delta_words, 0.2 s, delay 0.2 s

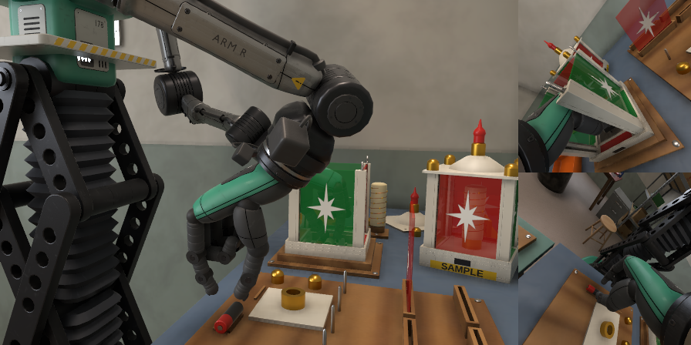R -34 173 420, 0 100 9, -95 -3 31, 8, tips 15 30 124, 15 63 125, 6 43 74, -10 40 66, -21 39 60. L 119 188 679, 23 97 6, -93 20 31, 0, tips 14 -37 124, 16 -58 126, 6 -44 74, -10 -40 66, -22 -39 59. Base. Camera 1028, 0 13 99, 100 0 0

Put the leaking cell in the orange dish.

R right 0 open 1t500500500i500500500m500500500r500500499l500499499 L right 4 up 1 near 1 tipaway 0 open 4t502506502i500500500m500500499r500500500l500500500 B500500500
